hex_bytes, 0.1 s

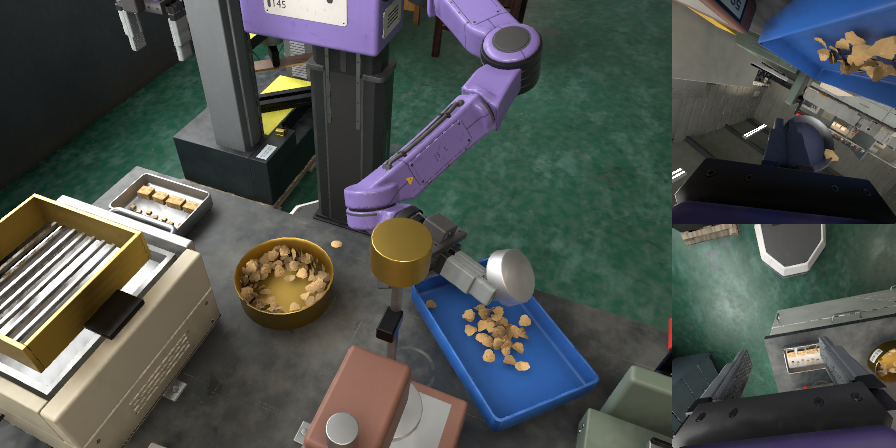R -325 422 892, 0 100 0, 91 0 -42, 94. L 184 543 425, 69 8 -72, 68 28 68, 5. Camera 668, -2 70 71, 100 3 0

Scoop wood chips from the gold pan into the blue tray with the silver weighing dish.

800800800800800800000800800800800800800F25
